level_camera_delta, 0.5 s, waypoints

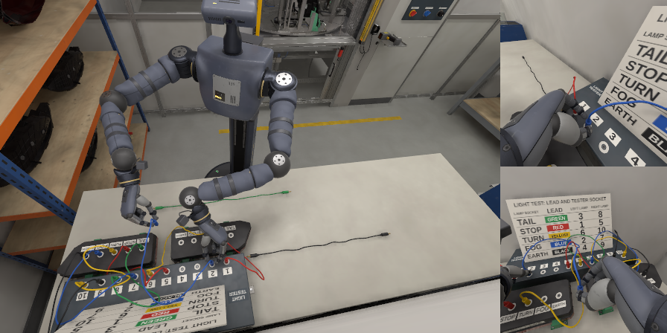R -283 724 309, 57 80 -21, -35 0 -94, 1, tips 14 36 124, 16 59 126, 7 45 63, -10 43 56, -22 41 52. L -80 791 206, -13 78 -61, -98 -1 21, 6, tips 15 -32 124, 15 -62 125, 7 -43 73, -10 -40 65, -21 -39 58. Base. Camera 908, 5 79 61, 100 -6 0

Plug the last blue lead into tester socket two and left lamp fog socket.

R529504497500500500499t501509497i502491497m500500500r500499500l501500500 L505443522507507491501t500501500i500500500m500500501r500500501l500500501 B500500500
